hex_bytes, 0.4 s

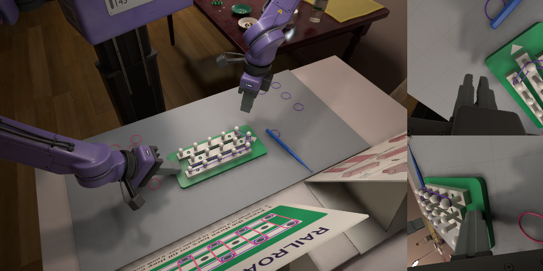R -81 580 343, 71 62 33, -56 78 -27, 0. L 117 538 523, -7 100 -5, -39 -7 -92, 9. Base. Camera 612, -1 79 61, 100 1 0

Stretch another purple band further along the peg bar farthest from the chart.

800800800800800800FF48B63F687182A7664C5E5F800800800
